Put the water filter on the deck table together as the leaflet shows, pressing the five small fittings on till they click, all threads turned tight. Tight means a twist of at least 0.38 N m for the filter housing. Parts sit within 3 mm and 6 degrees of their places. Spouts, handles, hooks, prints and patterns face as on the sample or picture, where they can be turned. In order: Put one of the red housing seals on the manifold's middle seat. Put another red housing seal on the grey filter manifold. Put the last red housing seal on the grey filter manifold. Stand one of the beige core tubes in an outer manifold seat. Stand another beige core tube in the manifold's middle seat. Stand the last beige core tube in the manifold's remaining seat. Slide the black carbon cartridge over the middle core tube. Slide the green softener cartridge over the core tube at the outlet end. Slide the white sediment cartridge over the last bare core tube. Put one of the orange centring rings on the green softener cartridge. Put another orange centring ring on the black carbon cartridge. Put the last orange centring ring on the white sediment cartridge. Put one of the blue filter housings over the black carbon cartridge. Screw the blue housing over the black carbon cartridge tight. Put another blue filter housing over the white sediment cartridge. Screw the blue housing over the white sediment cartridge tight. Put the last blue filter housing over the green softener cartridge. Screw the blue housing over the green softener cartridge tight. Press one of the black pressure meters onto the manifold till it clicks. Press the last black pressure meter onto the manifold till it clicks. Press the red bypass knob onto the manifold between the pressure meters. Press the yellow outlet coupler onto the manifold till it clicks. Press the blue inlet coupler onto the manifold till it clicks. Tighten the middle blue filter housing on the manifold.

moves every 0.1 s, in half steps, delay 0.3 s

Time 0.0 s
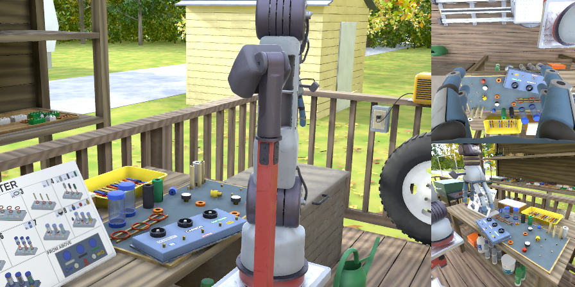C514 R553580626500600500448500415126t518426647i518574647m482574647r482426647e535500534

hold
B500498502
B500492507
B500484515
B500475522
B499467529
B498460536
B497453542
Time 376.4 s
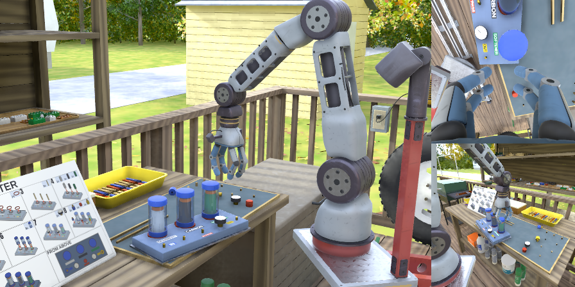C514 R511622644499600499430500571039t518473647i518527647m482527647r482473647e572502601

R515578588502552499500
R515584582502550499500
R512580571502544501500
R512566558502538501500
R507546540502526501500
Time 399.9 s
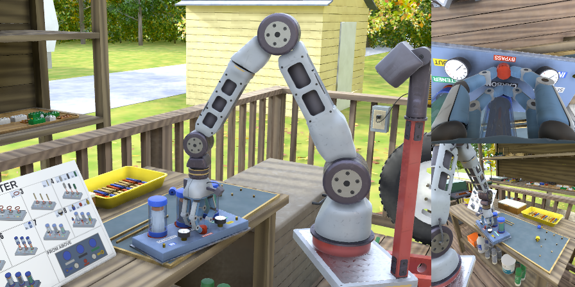C514 R489652608501600498439499421017t518485645i518518645m482505642r482495641e542512598

Rt500499500i500499500m500499500r500501500
R500502500i500500501m500501500r500499500
Ri500500499
Rt500500499i500500499m500500499r500500499
hold
Rt500496500i500504500m500504500r500496500
R500500500t500490501i500508501m500514503r500486503
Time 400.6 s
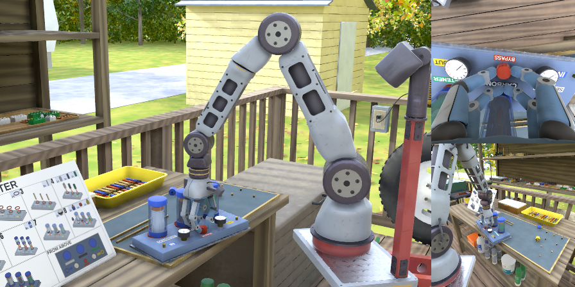C514 R489652608500600499439499421022t518483645i518520646m482507642r482493642e542511598

Rt500489502i500510502m500516504r500484504
Rt500494501i500505501m500514503r500486503
R500496500t500500501i500500501m500508502r500492502
R501478498i500497500m500504501r500496501
R499454496500502500500t500501500i500498500m500500501r500500501
R499430489499516502500t500503500i500496499
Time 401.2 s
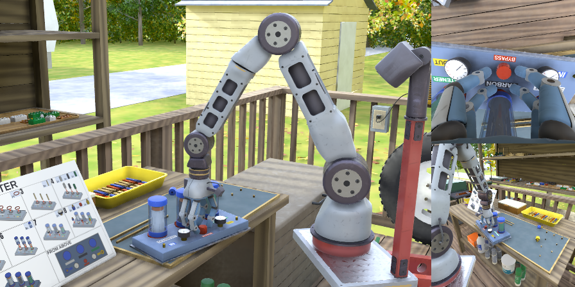C514 R489652608500600499439499421041t518472646i518529647m482521646r482479645e542511598

R500418485496532505500t500505499i500492498m500493498r500507498
R502424488496552507500t500501500i500498500m500499500r500501500
R501436496495566509500t500502499i500497499m500496499r500504499
R502442499495572509500t500499501i500501501m500502501r500498501
R502442501495572511500
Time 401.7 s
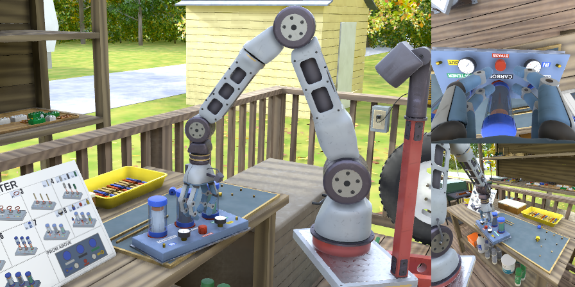C514 R489639606498600498431497428032t518476646i518524646m482523646r482477646e553506595

R502444501495572511500i500501501
R503448503495572511500
R505462518493572510500m500501500
R506480535488572511500
R508492550486572512500
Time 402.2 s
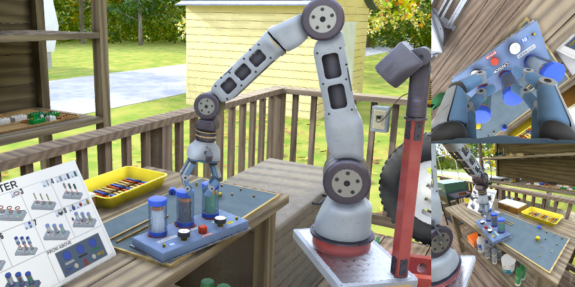C514 R489624606488599498403488477031t518476647i518523647m482522646r482478646e570501592

R510498555484570512500
R512500556484570512500
R512502556484570512500
R510500557484570512500
R510502557482570511500
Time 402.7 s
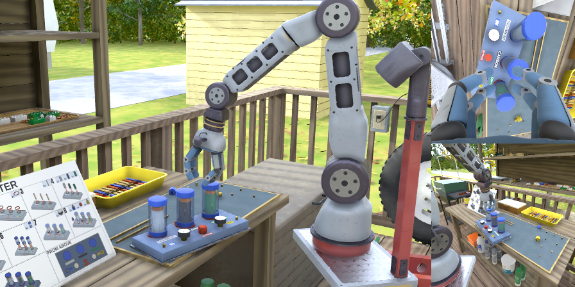C514 R491617616477597500415480549031t518476647i518523647m482523647r482477646e578500592

R512500558479568513500
R512500558477568514500
R510500557475566513500
R510502555475566513500
R510502555475566513500
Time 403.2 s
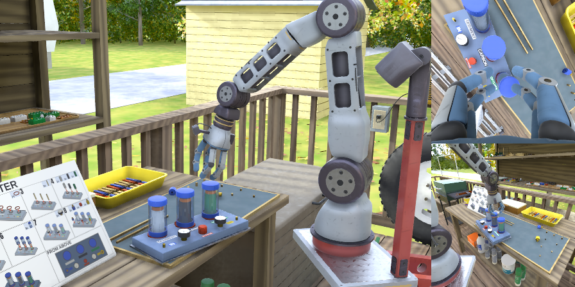C514 R493617631467594502465486592031t518476647i518523647m482523647r482477646e580500593

R512500556475566513500
R512500558473566515500
R510500557468564515500
R510502557466562515500
R510502557466562515500
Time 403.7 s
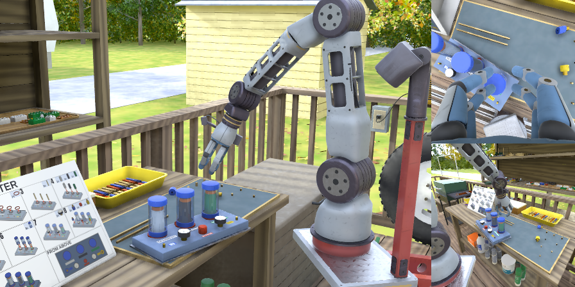C514 R496617646457590504526508596031t518476647i518523647m482523647r482477646e580500597

R510500557466562517500
R510502555464562516500
R511506553462560516500
R510514551462560516500
R508526548460558515500
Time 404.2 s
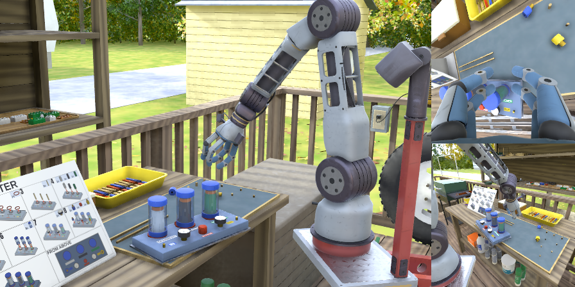C514 R498617661447584505570540559031t518476647i518523647m482523647r482477646e577501603

R509534545457556516500
R509540545457554516500
R508538542457554516500
R507540544455556518500
R508538542455556518500
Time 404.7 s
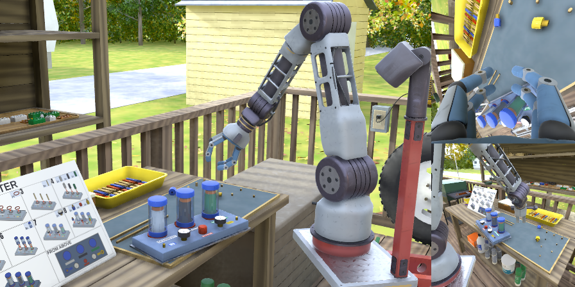C514 R501621673439579506579561504031t518476647i518523647m482523647r482477646e574504615

R508540542453552517500
R508538542451550516500
R509540545449548518500
R509538545449548518500
R508540542449548518500
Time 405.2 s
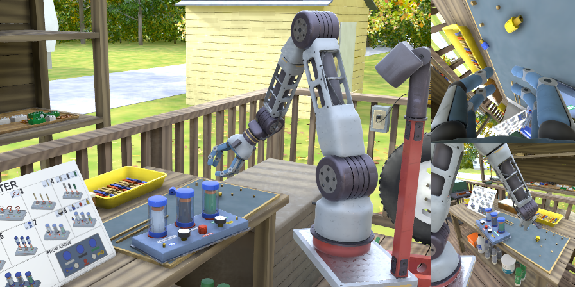C514 R503632686430571508551558437031t518476647i518523647m482523647r482477646e570511631

R506538542449546518500
R507534538453542517500
R507528533462534514500
R506520523474524509500
R502512513484514505500
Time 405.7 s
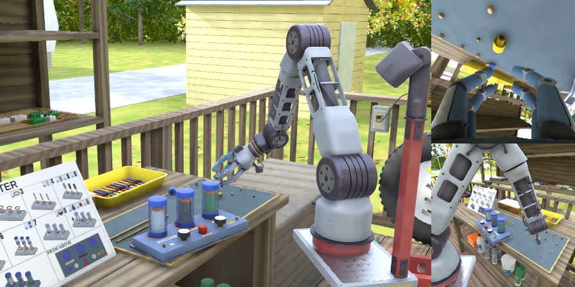C514 R505643697423563509507523403031t518476647i518523647m482523647r482477646e569520648

R501506504493508504500
R499504502498504501500
R500502500
hold
hold
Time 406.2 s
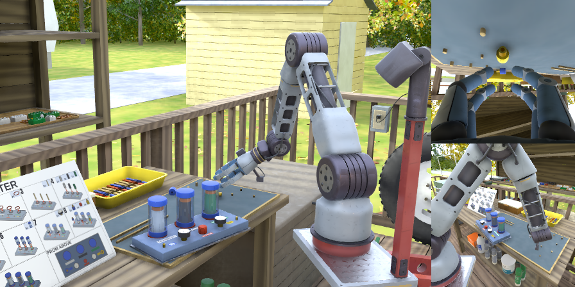C514 R506647703420559511486500401031t518476647i518523647m482523647r482477646e569526655

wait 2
R498514501
R494528500
R492538500
R494538500t501503500i500498500m500498500r500501500
R496534501t501506500i500495500m500495500r500505500
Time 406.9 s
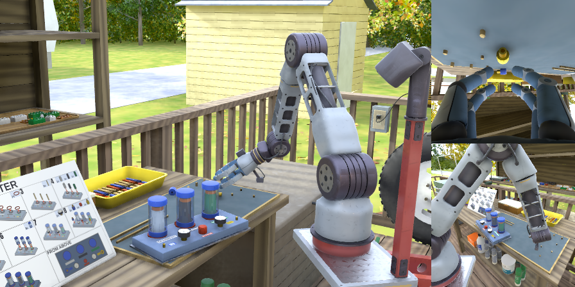C514 R505648703420559512486500401031t518476647i518523647m482523647r482477646e568526655

R496526501i500495500
Rt500506500i500495500m500495500r500505500
Rt500506500i500495500m500495500r500505500
Rt500506500i500495500m500495500r500505500
Rt500506500i500495500m500495500r500505500
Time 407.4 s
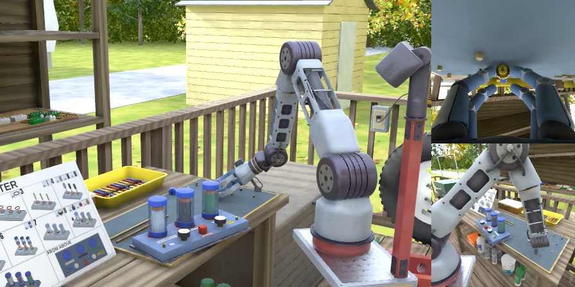C514 R504657703420559512486500401023t519481647i518520647m482520647r482481646e566533661

R500500500t500506500i500494500m500495500r500505500
Rt500501499i500499499m500495500r500505500
Rm500495500r500505500
Rm500495500r500505500
Rm500495500r500505500
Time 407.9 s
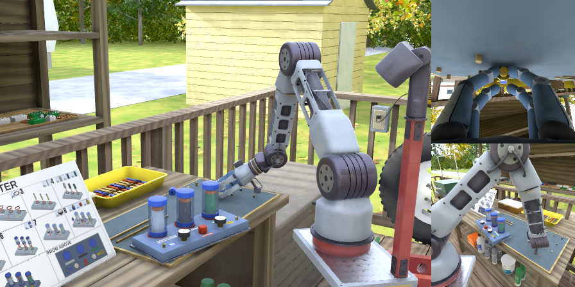C514 R504658703420559512486500401012t519488647i518515647m482514647r482487647e565533661

Rt500503499i500497499m500497499r500502499
Rt500507497i500490496m500492495r500508495
Rt500512495i500483493m500486492r500514492
Rt500513494i500481492m500484491r500516491
hold
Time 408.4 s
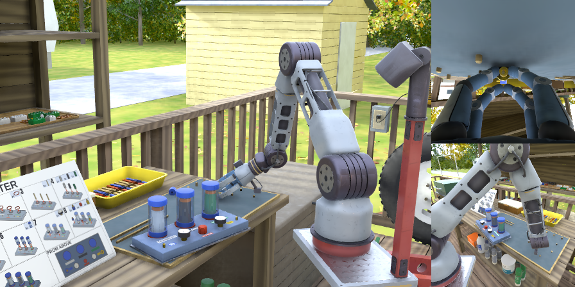C514 R504658703420559512486500401012t519488647i518515647m482507647r482493647e565533661

Rr500515493
Rm500485493
Rt500511496
hold
hold
R501486496504496499500
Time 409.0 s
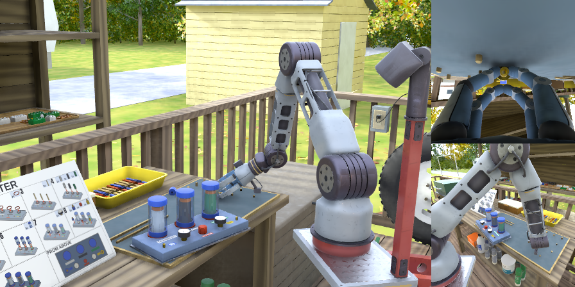C514 R504658703420559512486500401009t519490646i518515646m482505645r482495645e565533661

R503470490511488497500
R506468479523474494500
R507478469534462492500
R509484463543454490500
R510486459547448489500
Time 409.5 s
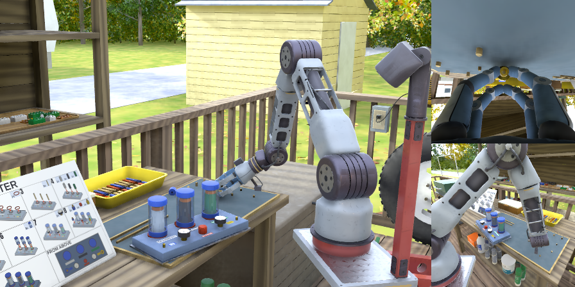C514 R504655702420559511489504401009t519490646i518515647m482505645r482495645e566531659

R511488457549448490500
R511488457549448490500
R511488457547446489500
R511486457547444491500
R510486459545444495500
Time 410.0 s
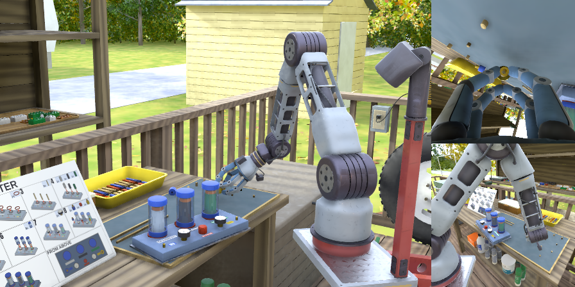C514 R507650692423564501531540414009t519490646i518515647m482505645r482495645e568524653

R511488457544442499500
R510488459542442498500
R510488459542442498500
R509486457542442500500
R509488457542440500500i500480491
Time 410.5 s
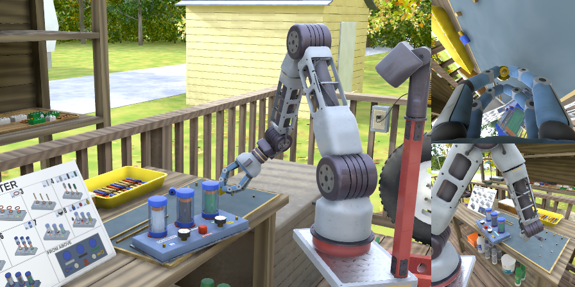C514 R510647681428569492567565464009t519490646i518515647m482505645r482495645e569519645

R510488459541440502500
R511488457539440503500
R511486457538438507500
R510488459535438509500
R510488459535438509500
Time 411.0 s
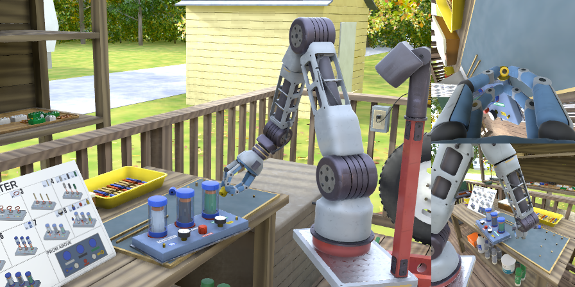C514 R512644670435574484571567522009t519490646i518515646m482505645r482495645e570514637

R511488457535438509500
R509486457534436510500
R508488459533436510500
R510488459532436512500
R511488457529436515500
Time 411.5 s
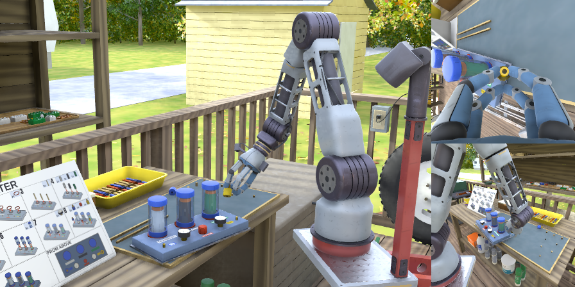C514 R516640658443577473532551579009t519490646i518515646m482505645r482495645e571510630

R511488457526436518500
R510488459526436518500
R511488457526436518500
R509488457526436518500
R509490463522442517500
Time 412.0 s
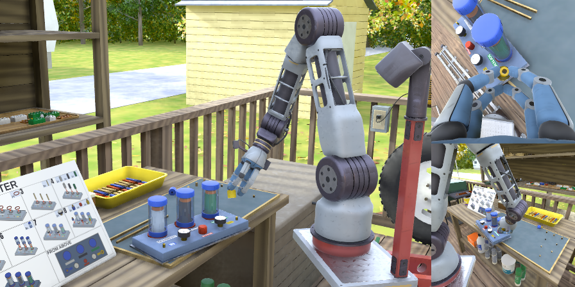C514 R519637646451579464474526593009t519490646i518515646m482505645r482495645e572507623

R507492469519450514500
R504500478512466510500
R502506488506482506500
R501508496
hold
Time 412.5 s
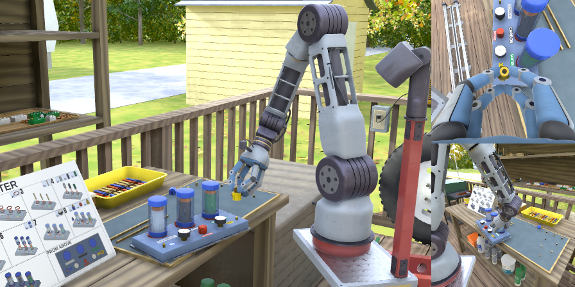C514 R521634636460581457427500568009t519490646i518515646m482505645r482495645e573505617

R500502500500500500500
hold
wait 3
R498516499
R498532499
R498542499t499510495i501480491
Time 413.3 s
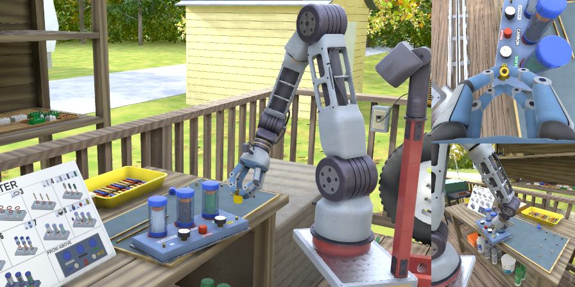C514 R522635634461581456421496562009t519490646i518515646m482505645r482495645e573505617

R498542499i501480491
R498536499i501480491
R500524500i501480491
R500512500
R500504500
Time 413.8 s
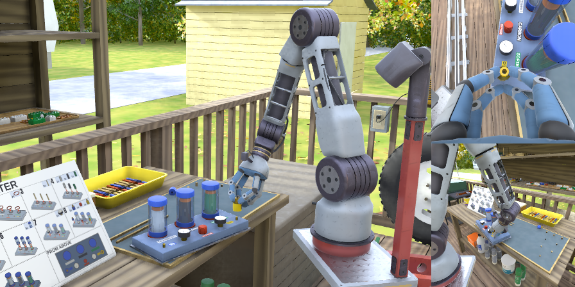C514 R521643634461581456421496562009t518490646i518515646m482505645r482495645e568508624

hold
hold
R500500500
R500500500502500499500
R500502500504500499500
R501502498
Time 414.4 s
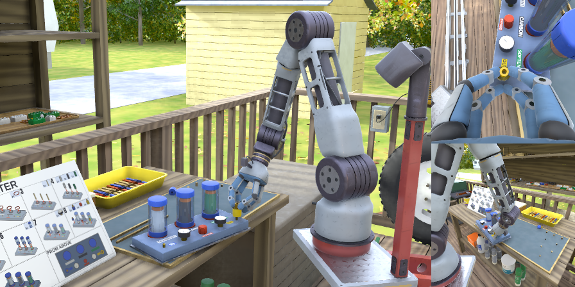C514 R521647634461581456421496562009t518489646i518515646m482505645r482495645e566510627

R500504500504500501500
R500504500
R500506500
R500508500
R500510500
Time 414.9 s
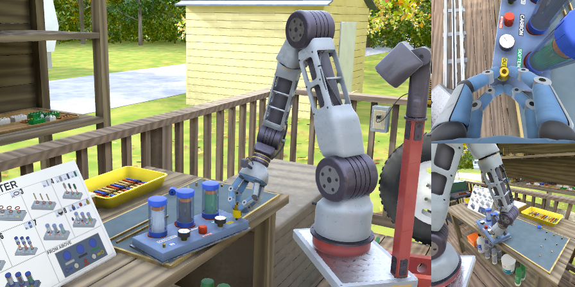C514 R521647634461583459421494562009t518489646i518515646m482505645r482495645e566509626

R500510500
hold
R500502500
hold
hold
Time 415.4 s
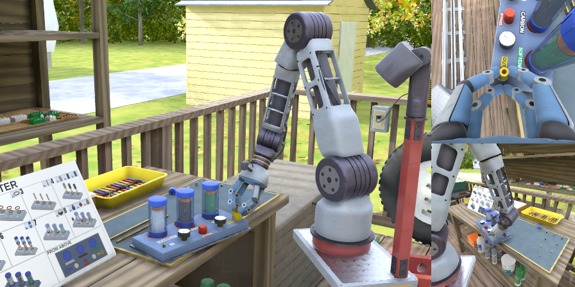C514 R521650634461583459421494562010t518489646i518515646m482505645r482495645e565510628

R500502500t500519491i500469483m500474484r500526484
R500506500t500529482i500456469m500462470r500538470
R500506500t500531480i500454465m500460467r500540467
R500508500i500453465m500460467r500540467
Rt500532478i500454466m500460467
Rt500532479
hold
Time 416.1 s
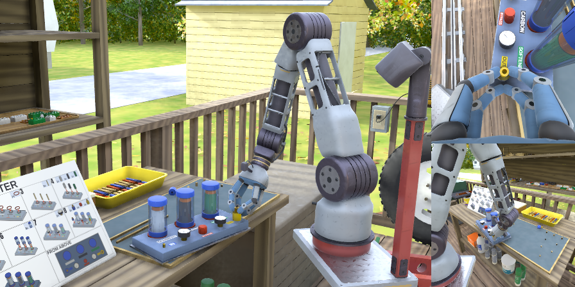C514 R521650634461582459421494562009t518490646i518515646m482505645r482496644e565511629

hold
R499508498
R499510498
hold
hold
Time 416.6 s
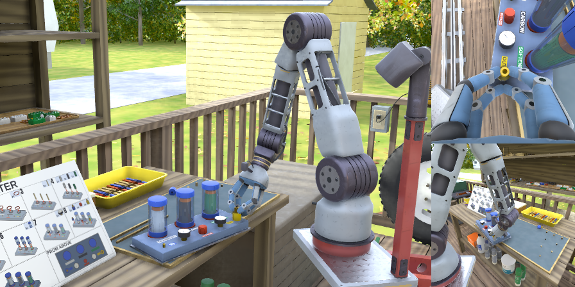C514 R521650634461582459421493562009t519490645i518515646m482505645r482496644e565511629

R499512498
hold
hold
hold
hold
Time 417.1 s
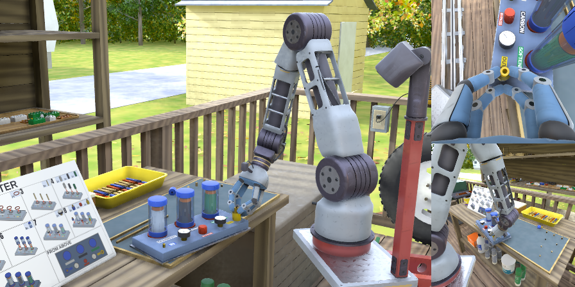C514 R521650634460582458422493562009t519491645i518515647m482505645r482496644e565511629

R498514499
hold
R499514498
R499514498503500497500
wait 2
R499516498
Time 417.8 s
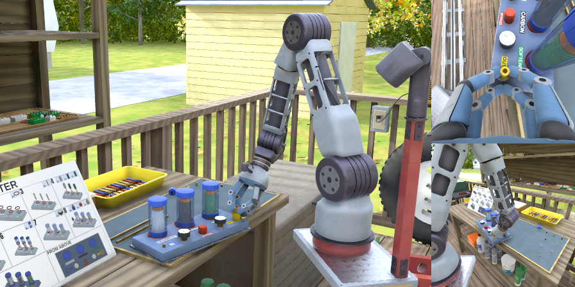C514 R521650634460582458421493562009t519491645i518516647m482505645r482496644e564511630

R497518497
hold
hold
R498518499
R496520499
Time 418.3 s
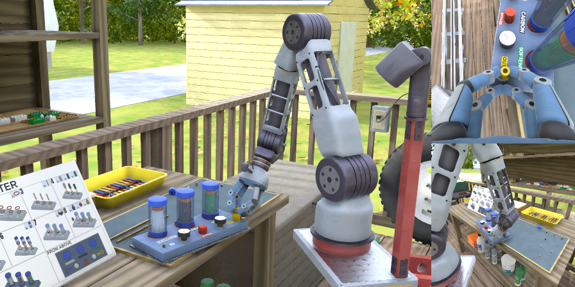C514 R521651633460582458421493562009t519491645i518516647m482505645r482496644e564511629

hold
R497520497
hold
hold
R498508499
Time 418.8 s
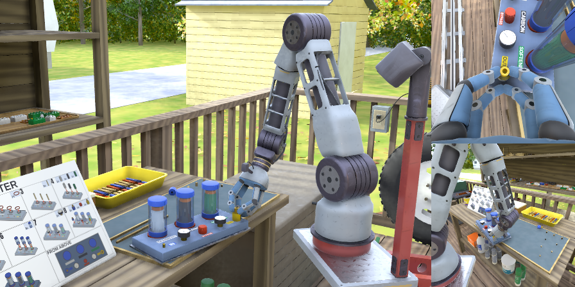C514 R521651634460582458421493561009t519491645i518516646m482505645r482496644e564512630

R500500500
R500498500
hold
hold
Rt499530480i500454467m500460468r500539468
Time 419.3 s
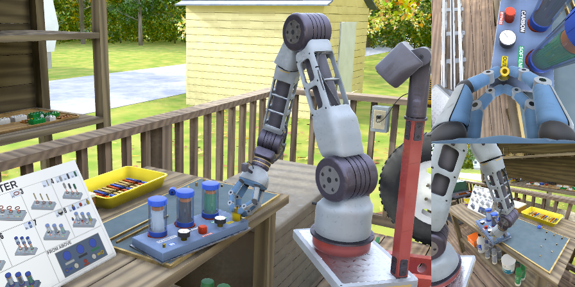C514 R521651634461582459422493562009t519491645i518515647m482505645r482496644e565511629

R500498500t500521487i500464478m500472480r500528480
Rt500500497i500489494m500498496r500501496
Rt500485501i500509500m500519502r500480502
Rt500482502i500512500m500521502r500478502
R502498501t500483502i500515501m500519503r500481503
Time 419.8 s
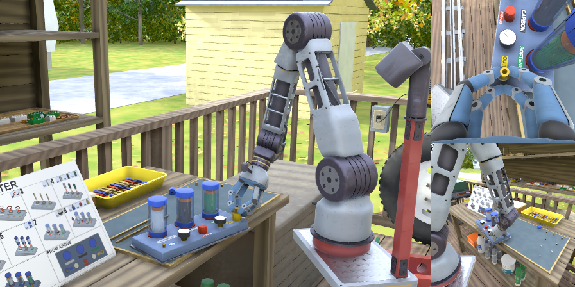C514 R521650634461583460421493562009t519491645i518515647m482505645r482496644e565511628

Rt500493501i500508500
Rt500499500i500502500
hold
hold
R500478500
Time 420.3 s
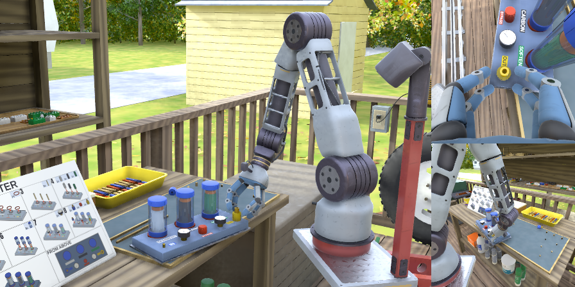C514 R521650634462583459421494561040t519472646i518528646m482526646r482474646e565511628

R500450500499502498500t500498500i500502500m500503500r500497500
R500420500495516490500
R497406503489530480500
R485414516484544470500
R466438536481554465500
R449468558480560463500
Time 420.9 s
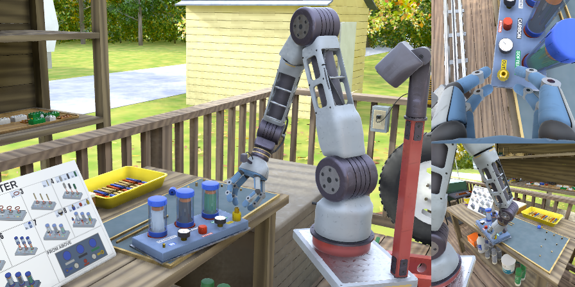C514 R521641634462583460424497565041t519471646i518528646m482528646r482472646e570506619

R436488574482562463500
R427500582482564463500
R427500582484564464500
R427500582486564464500
R429500583488564465500
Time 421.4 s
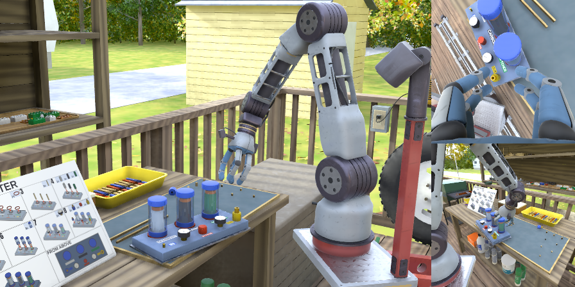C514 R511627646470588463467527590042t519471646i518529646m482529646r482471646e570505614

R429500583490566465500
R429502583492566466500
R429510581493566467500
R432522578493566467500
R436538573495568469500
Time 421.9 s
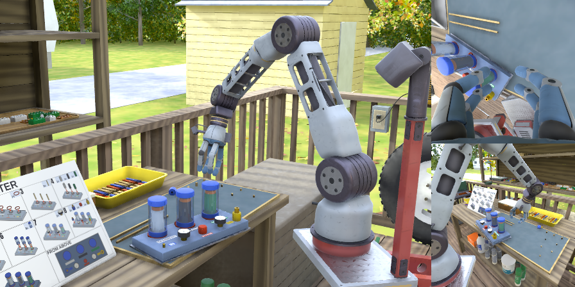C514 R492627668480592466532539587042t519471646i518529646m482529646r482471646e555514630

R439552569499568470500
R440560567501568469500
R440562567500566471500
R446556561500562473500
R455548553501554477500
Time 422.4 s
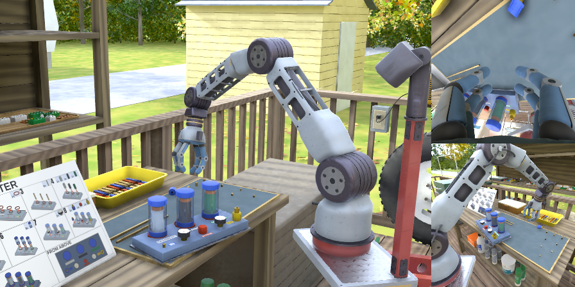C514 R475634688489595471584524548042t519471646i518529646m482529646r482471646e539531644

R468534536501538484500
R480522523500522492500
R490510512501512496500
R494504506501506498500
R498500501
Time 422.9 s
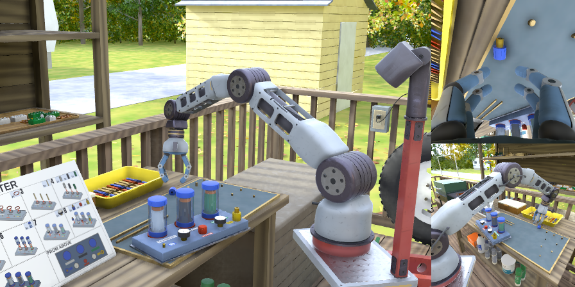C514 R463648703498596474600502500042t519471646i518529646m482529646r482471646e525555655

hold
hold
hold
hold
R499514504500498500500
